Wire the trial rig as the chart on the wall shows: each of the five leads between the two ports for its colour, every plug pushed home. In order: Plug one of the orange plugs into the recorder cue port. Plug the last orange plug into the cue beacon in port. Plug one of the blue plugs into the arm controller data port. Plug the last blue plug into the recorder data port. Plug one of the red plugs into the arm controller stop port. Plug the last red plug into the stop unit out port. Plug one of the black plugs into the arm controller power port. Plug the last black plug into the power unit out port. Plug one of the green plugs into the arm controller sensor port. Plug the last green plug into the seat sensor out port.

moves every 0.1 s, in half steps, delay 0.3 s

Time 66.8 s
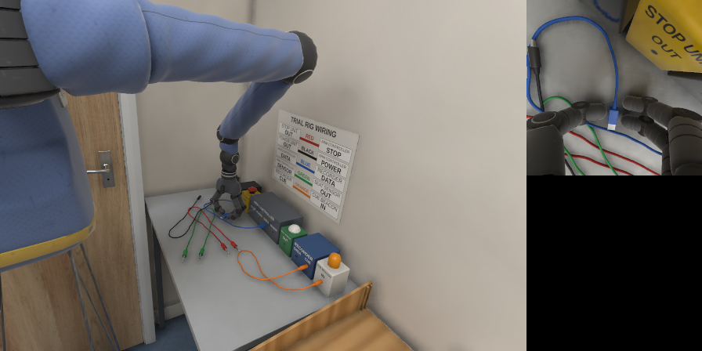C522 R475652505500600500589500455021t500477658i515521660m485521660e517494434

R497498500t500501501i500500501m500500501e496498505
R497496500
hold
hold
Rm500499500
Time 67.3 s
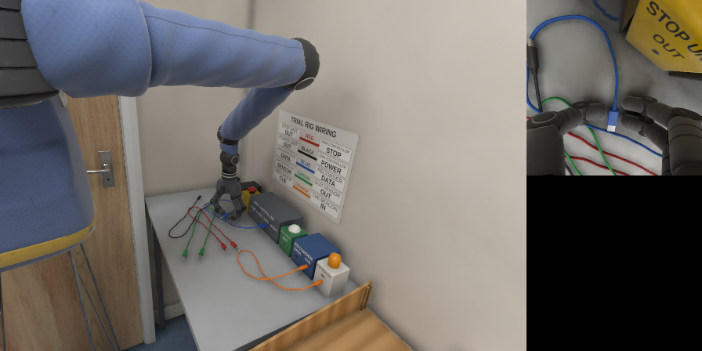C522 R475652506500600500589500455020t500478659i515521660m485521660e517496433

Rt500499500
hold
R498494499
Rt500505500i500495500m500495500
hold
Rt500505500i500495500m500495500
Rt500504500i500495500m500495500
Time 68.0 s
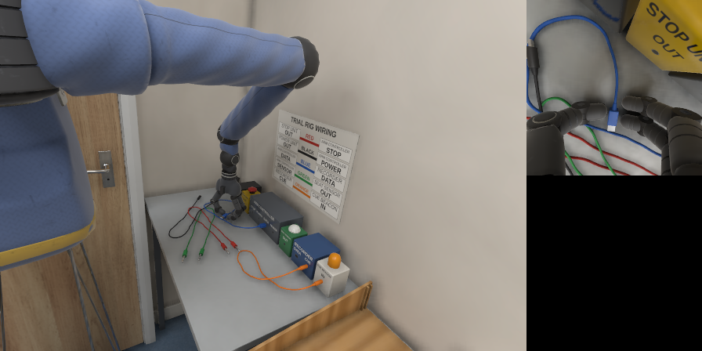C522 R475651505500600500589500455020t500478659i515520660m485520660e518496433

Rt500498500i500495500m500500499
Ri500495500
Ri500494499m500501499
Ri500494499
Ri500494499
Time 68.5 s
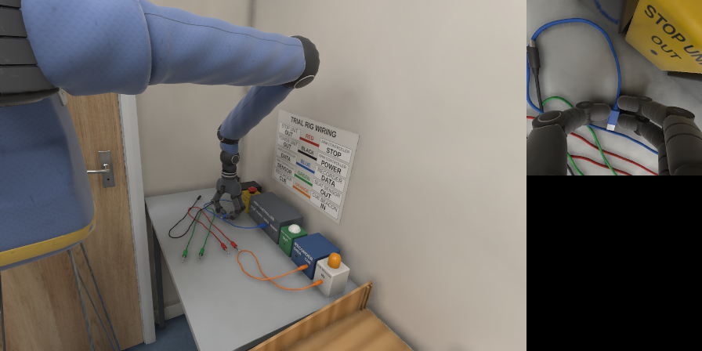C522 R475651505500600500589500455011t500481659i515512661m485516660e518495433

Rt500504498i500498498m500498499
Rt500511495i500495496m500493497
Rt500516492i500491494m500489495
Rt500516491i500489493m500488494
Ri500488493m500488494
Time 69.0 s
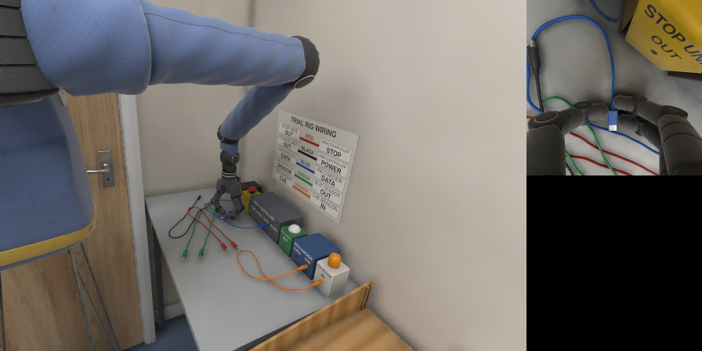C522 R475651505500600500589500455007t500482658i515508660m485516660e518496433

Rm500487494
hold
hold
R494472498500502500500
R491442495502504501500
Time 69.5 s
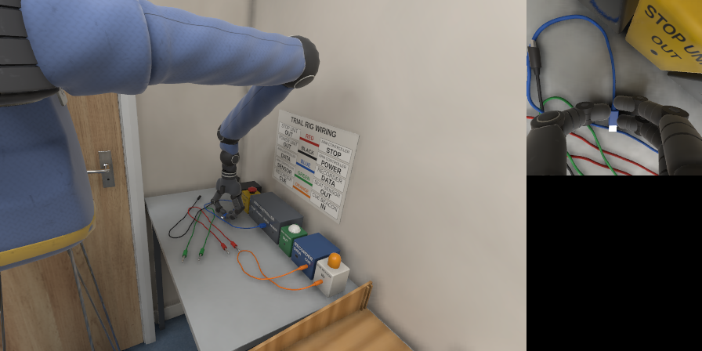C522 R475651505500600500589500455006t500483658i515508660m485515659e518496433

R486418499507516501500
R480404502513534503500
R478400505518552507500
R472400509521564512500e552478439
R471402510525570517500e552486436
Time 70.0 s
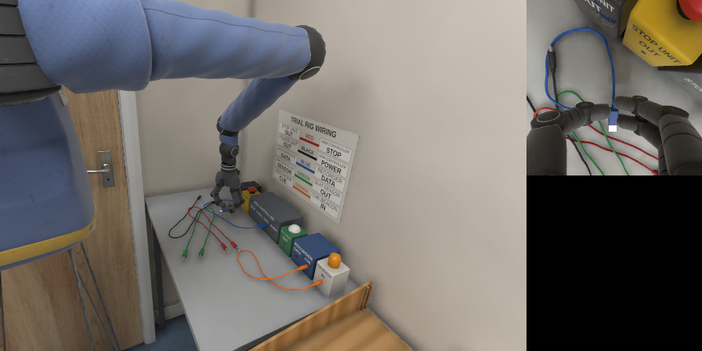C522 R473638505500600504584503446006t500483658i515508660m485515659e523486427

R472402509525572520500e550492435
R478408498522576523500e551500431
R489418486521580528500e553510425
R504438467516580531500e554520420
R518458445510578532500e552526416
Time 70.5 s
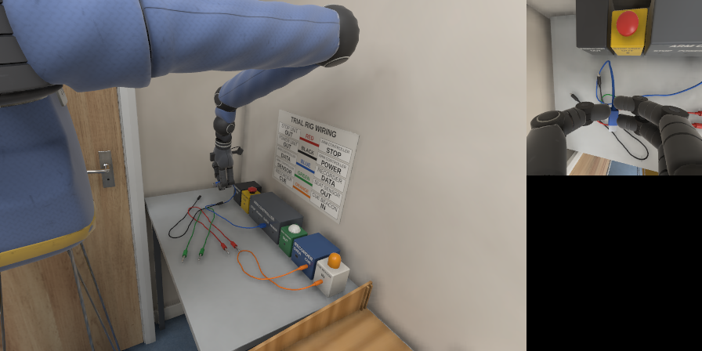C522 R467611507496596528534527410006t500483658i515508660m485515659e537481410

R532482428506576528500e550530412
R542502416503570525500e545532413
R546510414500566523500e543530409
R546514414498562522500e536524414
R546516414498560522500e534524407
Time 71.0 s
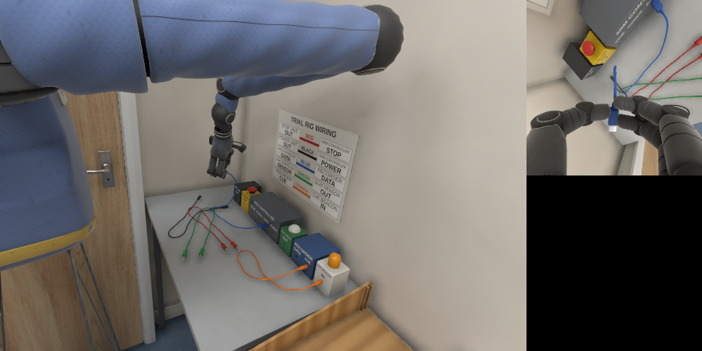C522 R473599491498591542451536420006t500483658i515508660m485515659e550486386

R546516414499560520500e530522406
R548514412499562520500e526520401
R548512415501562521500e525524399
R548516415501560521500e522522397
R548522415499560520500
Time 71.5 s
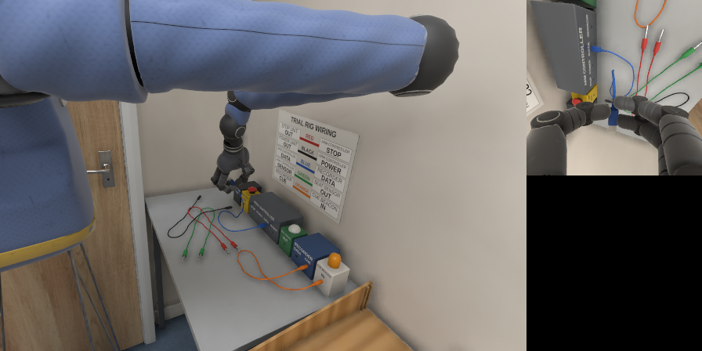C522 R486603469503591542412522458006t500483658i515508660m485515659e559492361

R547526420498562522500
R548532425495562522500
R548544431490560522500e504522428
R549554437485560524500e500520446
R547562445480558522500e500522469
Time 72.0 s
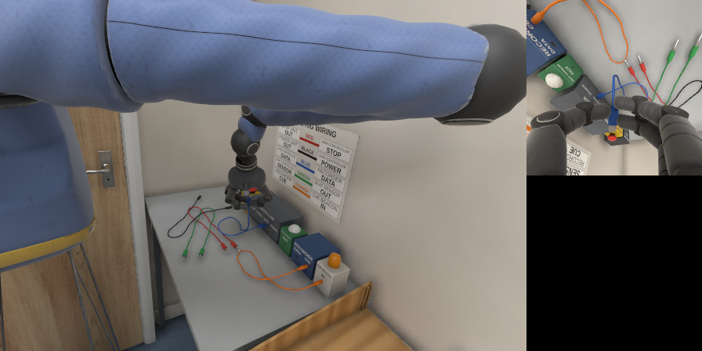C522 R500609446508592539401502516006t500483658i515508660m485515659e563499335

R546568452475556521500e500524490
R546572460474554520500e498524506
R545580464472552516500
R555568483477542510500
R560562499482530506500
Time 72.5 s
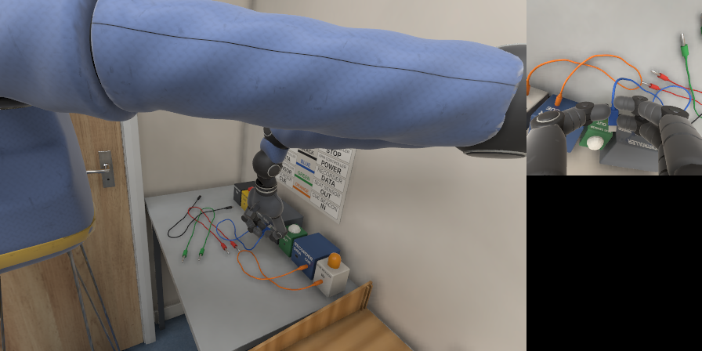C522 R515629428502599516430490571006t500483658i515508660m485515659e563505328

R554540513490516502500
R539522519
R518508512
Re500496503
R497496500
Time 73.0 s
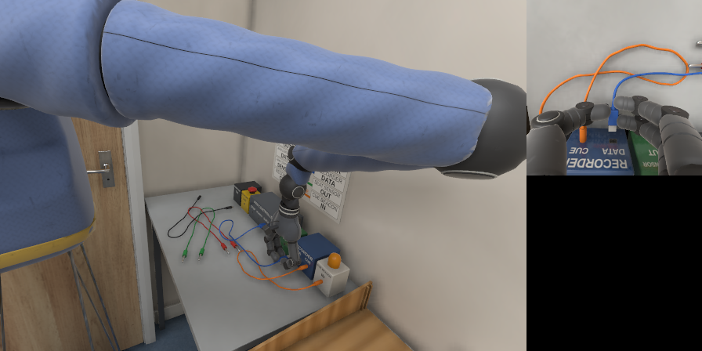C522 R530644428498600502450497586006t500483658i515508660m485515659e563512334

hold
hold
hold
hold
R499496502
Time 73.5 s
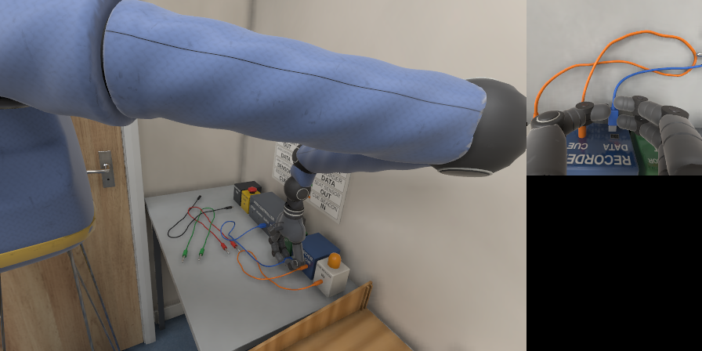C522 R531644428499600502449497586006t500483658i515508660m485515659e563511335

R501498506499500502500
R502498510496500502500
R504498511
R505496509
R506496505
R505496504
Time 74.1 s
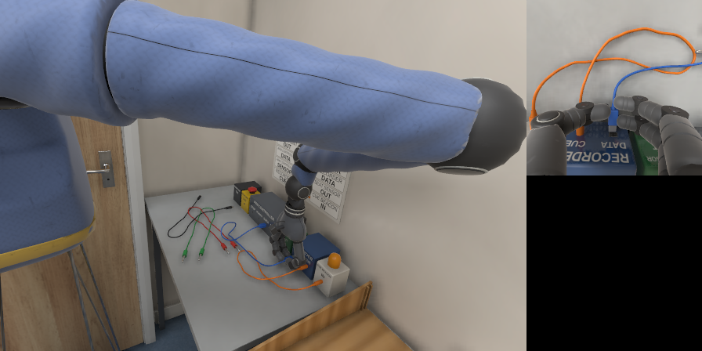C522 R532644430498600501450498586006t500483658i515508660m485515659e563511338

R505498504
R506498505
R508496506500500500500
R511494509
R515494510500500500500
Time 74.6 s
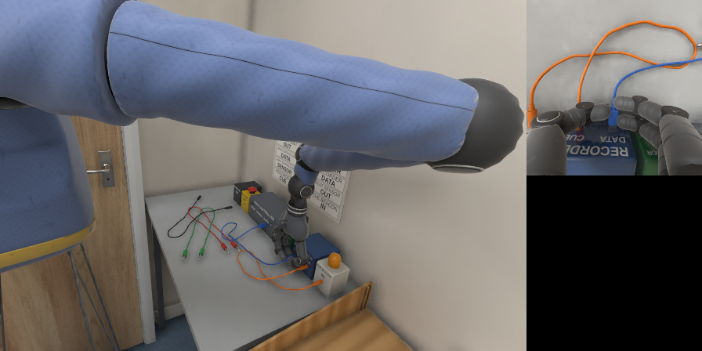C522 R533644431498600501449498586006t500483658i515508660m485515660e562511338

R518496512
R493498497
hold
hold
hold
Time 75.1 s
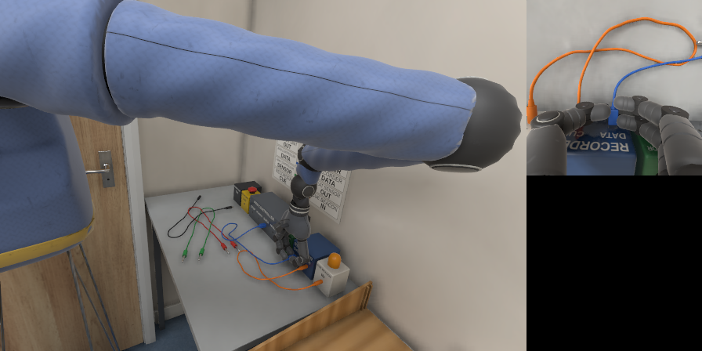C522 R534644432497600501449498586006t500483658i515508660m485515660e562511338

hold
hold
R494496498498498499500
R494496498498496499500
R496496499500496500500
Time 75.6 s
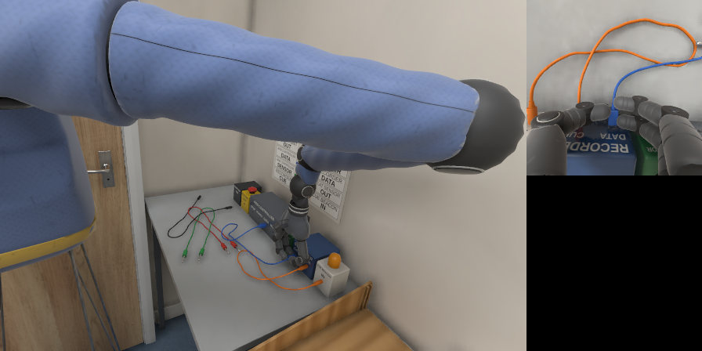C522 R534644432497600501449498586006t500483658i515508660m485515660e563511338

R500496500
R505496504
R508496506
R511496509
R514496511
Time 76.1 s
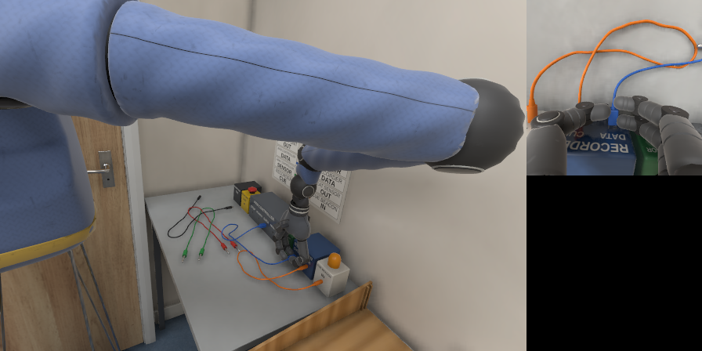C522 R534644432497600500447498585006t500483659i515508660m485514660e562511338

R518496512
R520496514
R518496512
R497498500500500500500
R497498500500502500500
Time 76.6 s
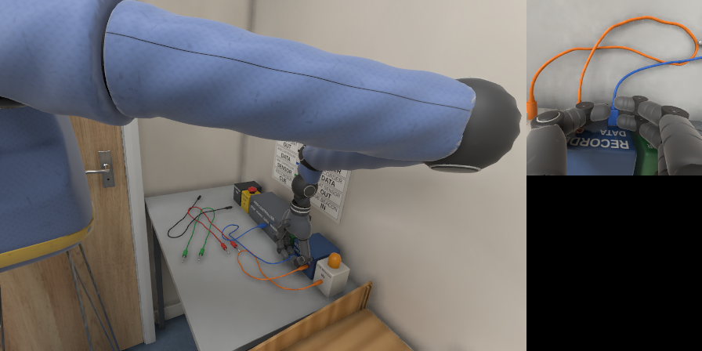C522 R536644432497600501446498584006t500483659i515508660m485514660e562511339

hold
hold
hold
hold
R497496500498502499500
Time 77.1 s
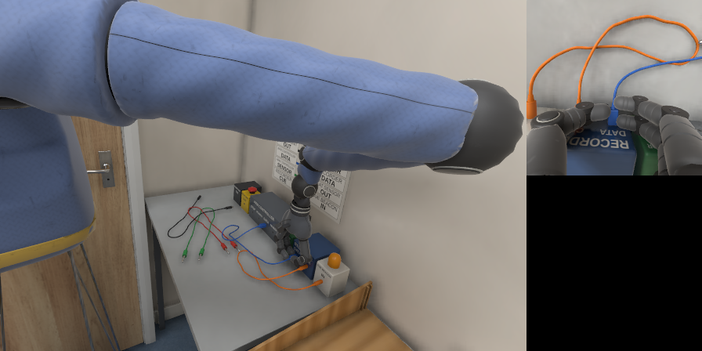C522 R536644432497600501446498584006t500483659i515508660m485514660e563512338

hold
R496496499
hold
hold
Rt500515492i500488494m500489495
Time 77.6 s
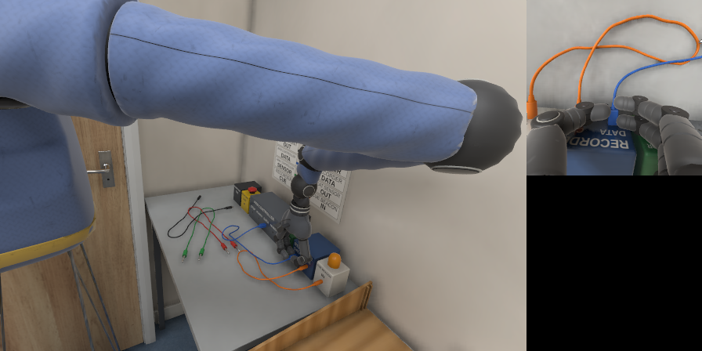C522 R536644432498600501447498585006t500483659i515508660m485514660e562512338

Rt500510495i500495497m500493497
R496490499t500501499i500506500m500501500
R491476498t500498500i500509500m500503500
R472462490500502500500t500495500i500512500m500505499
R444452483500506500500t500494500
R427460498501518498500t500494500i500507500m500506500e500490510
R421480534503532497500t500495500i500505500m500505500e498504544
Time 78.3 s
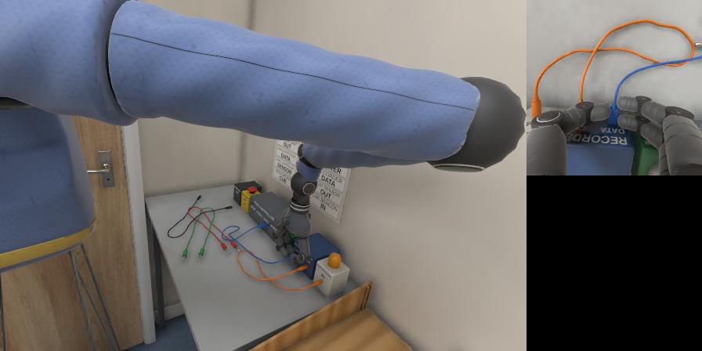C522 R533640431498600501447498585013t500481659i515516660m485517660e563510337

R424496562503542497500t500494500i500506500m500506500e493518572
R426500572503546500500t500495500i500505500m500505500e487524582
R426498572504546498500t500494500i500506500m500506500
R425498570507546498500t500494500i500506500m500506500
R426498569507546498500t500494500i500506500m500506500e479520583
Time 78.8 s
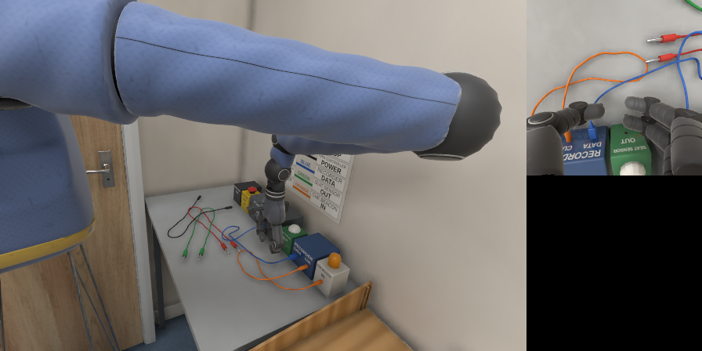C522 R513635441500600503476497597031t500473659i515526660m485526660e561511351

R428498570506546499500t500494501i500506501m500506501e476486596
R428498573507546501500t500496502i500505503m500506503e469486599
R427500572508546499500t500494507i500506507m500507507e468514584
R430506567508544499500t500495508i500508511m500508511e464532576
R437516562507540501500t500494509e463534571
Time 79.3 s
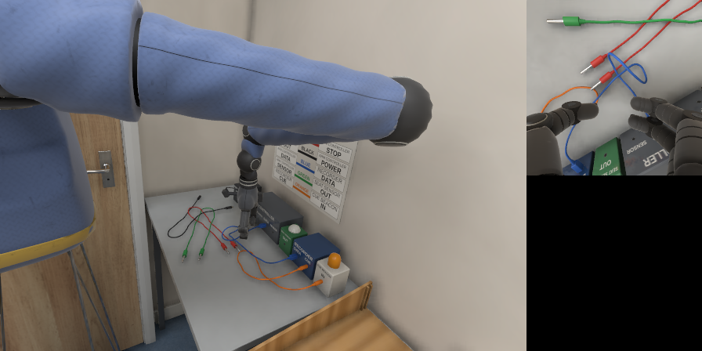C522 R492635463505600508524491597050t500463660i515536662m485536662e554512378

R451530545507530501500t500496506
R475538521t500494504
R492530504503504500500t500499501
R498512499t500501499
hold
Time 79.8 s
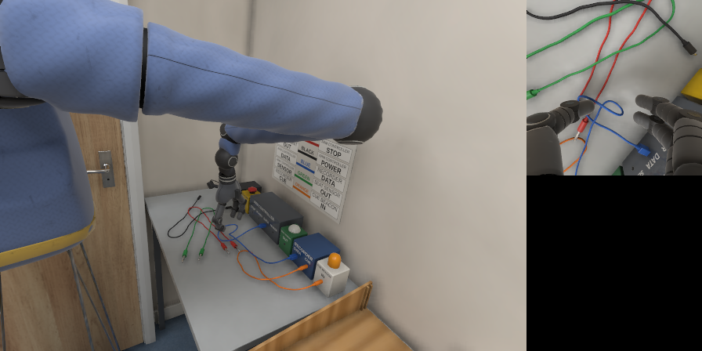C522 R480643475507599511549486586066t500454672i515543672m485543672e545521394

R497498500500498500500
hold
hold
hold
R494510498
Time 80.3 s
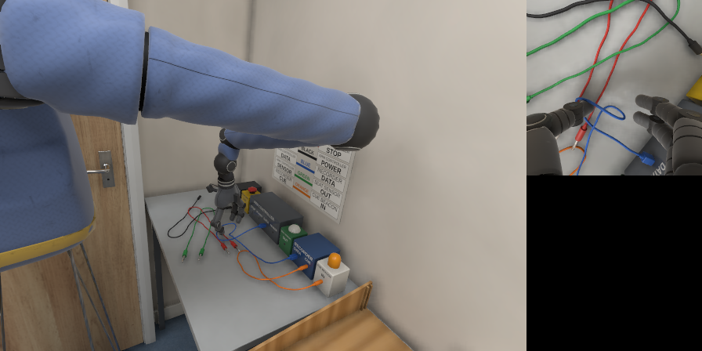C522 R480644475507599512549486586064t500457670i515543672m485543672e545523394

R487518494
R473514489
R463502483
R461490481e493498512
R464482484t500501498i500496494m500496494
R476472491t500503495i500498498m500498498
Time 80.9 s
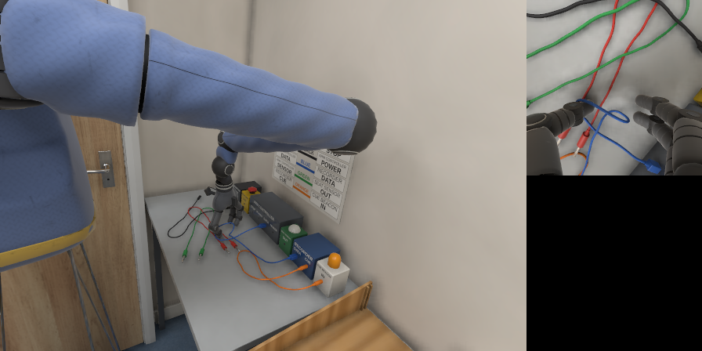C522 R476647473507599512549486586064t500457670i515543672m485543672e544526395

R491466498t500504499i500497500m500497500
R497466500t500499499i500497495m500497495
R497472500t500503494i500491490m500492490
R497480500t500507496i500499500m500499500e501474506
R497486500t500508497i500496500m500496500e501466508
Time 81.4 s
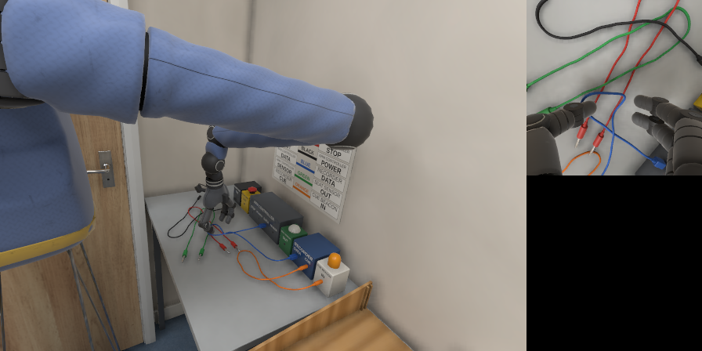C522 R471641471507599512549486586056t500462667i515540670m485540670e544522397

R497490500t500498499i500498497m500497497
Rt500497496i500498494m500498494
Rt500498496i500500496m500500496
Rt500501498i500499499m500499499
Rt500502500
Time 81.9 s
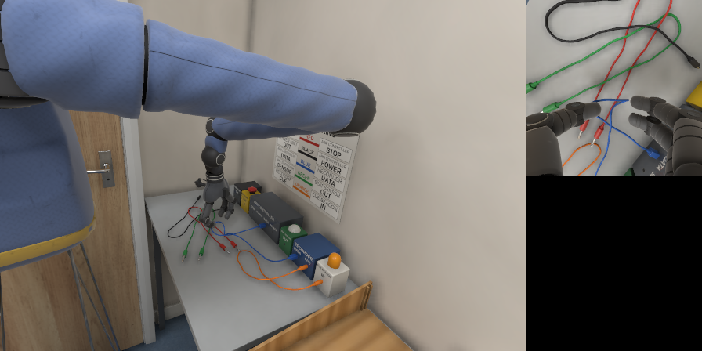C522 R471637470507599512549486586044t500465661i515532661m485531661e544516398

Rt500500501i500498499m500498499
R498496499t500502500i500499500m500499500
R506488479
R518480455497504500500t500505499i500496500m500496500
R533482431493512505500t500503499i500498500m500499500
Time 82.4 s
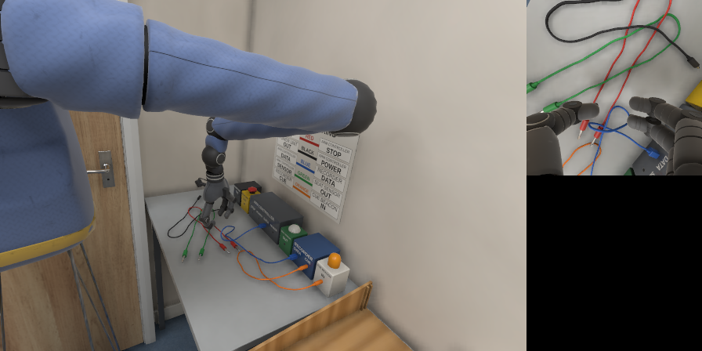C522 R471637470507599512549486586042t500466659i515531660m485531660e544516398

R540490419488520508500t500506498i500495499m500495499e539494421
R533500431488520508500t500503500i500495500m500495500
R519508454491514505500t500503501e517532447
R513512464491512505500t500502501i500497500m500497500e511578439
R515512466492512504500t500503500i500498500m500498500e505602430
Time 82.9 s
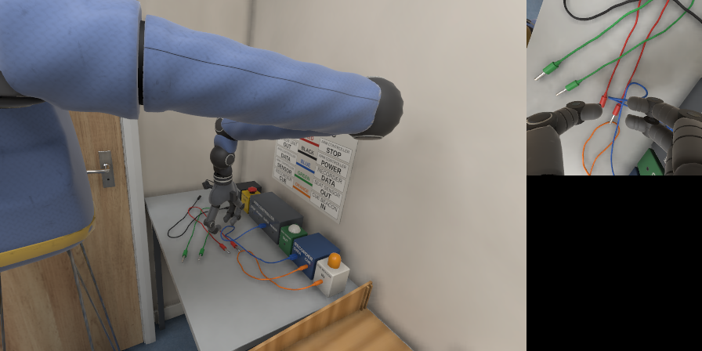C522 R480634452503600505560495579030t500473658i515525660m485525660e552514382

R510524475496508502500t500503498i500496499m500496499e501566454
R503536490t500501500i500499500m500499500e499514492
R499526502498500499500t500502499i500498499m500498499e499494507
Rt500500501i500501501m500501501
R496498499
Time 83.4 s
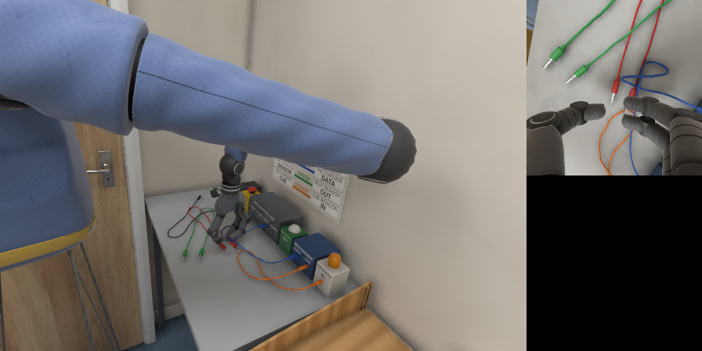C522 R483641445500600500566500575023t500476658i515521659m485521659e553530371

R497498497
hold
hold
R496514499507500495500e500496500
R493530499512500489500t500501500i500499500m500499500e499530486
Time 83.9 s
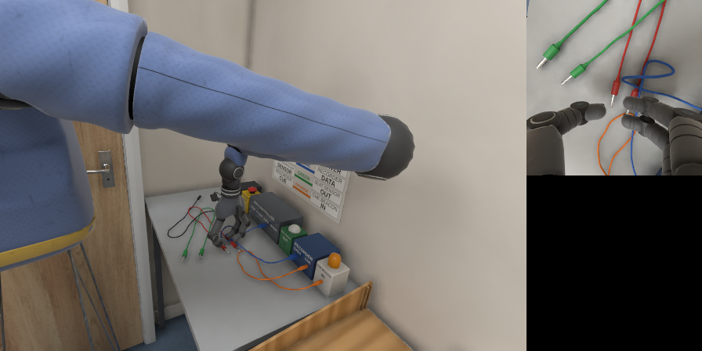C522 R483641446500600500566500575023t500476658i515522660m485522660e553529371

R486530504512500489500e486582476
R481526513510502490500e476610473
R480516522508500493500e473594486
R476508527e478556505
R478508524501500498500
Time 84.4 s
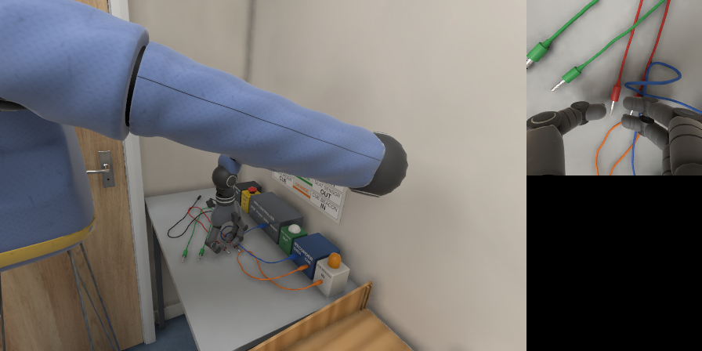C522 R481648447507599507566490575022t500477658i515521660m485521660e550543369

R483512517
R491508508
hold
hold
Rt500504500i500496500m500496500
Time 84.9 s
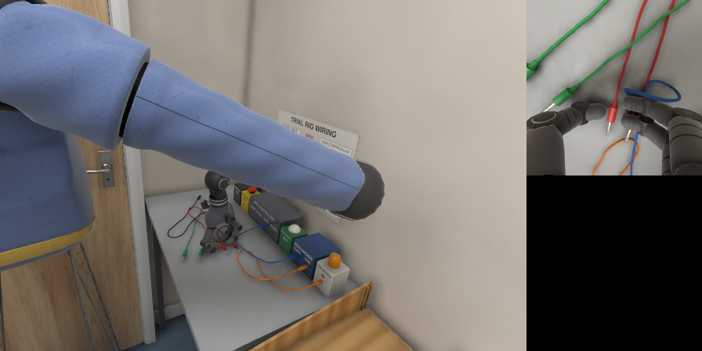C522 R477651452508599509565488575021t500477658i515521660m485521660e546551372

Ri500495500
Rt500504500i500495500m500495500
Rt500503500i500495500m500496500
Rt500503500i500495500m500495500
Rt500503500i500495500m500495500
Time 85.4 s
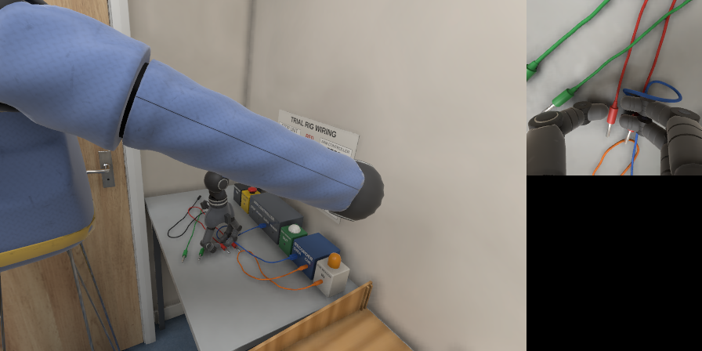C522 R477651452508599509565488575014t500481658i515517660m485518660e546551372

Rt500504500i500495500m500495500
R497500500t500504500i500495500m500495500
Rt500499500i500499500m500499500
Rt500506496i500495497m500495497
Rt500512493i500490494m500490495
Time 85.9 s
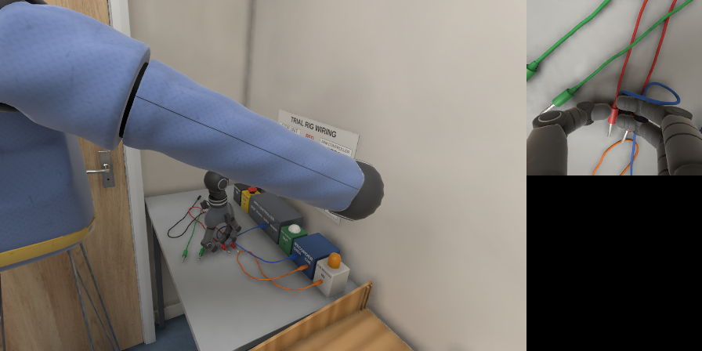C522 R477651452508599509565488575005t500485659i515511661m485513661e546551372

Rt500516490i500487492m500486493
hold
Rt500516490
hold
hold
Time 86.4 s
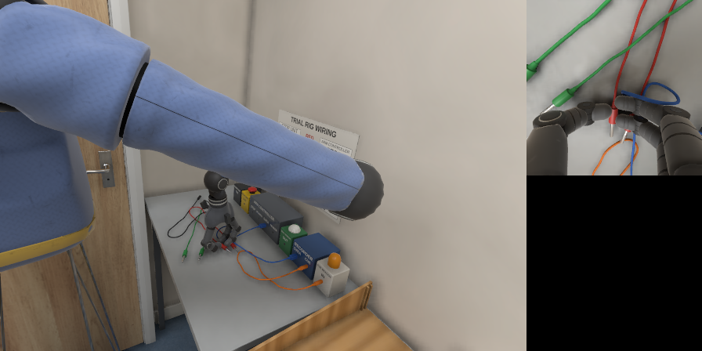C522 R477651452508599509565487575004t500485659i515510660m485513660e546551372

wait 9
R494472498496488502500e514452514
R491442498492472504500e526396534
R493424499488464506500e525382536
R492418501487460507500e518408522
R495428519489450507500
